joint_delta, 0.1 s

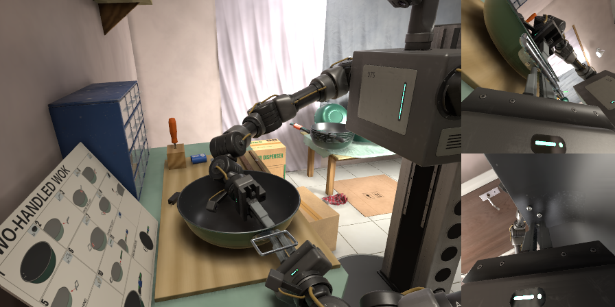R joints 71 -5 -81 50 -41 40 -37, 539 214 85, -30 91 -28, -8 -32 -94, 7. L joints 54 57 -90 83 15 60 -69, 528 244 73, 11 -99 9, -73 -2 69, 7. Torso joints 600. Base. Camera 699 729 475, -15 -92 -36, -98 18 -5

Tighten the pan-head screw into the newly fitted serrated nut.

R495504506510504490500515 L501500498500498500498494
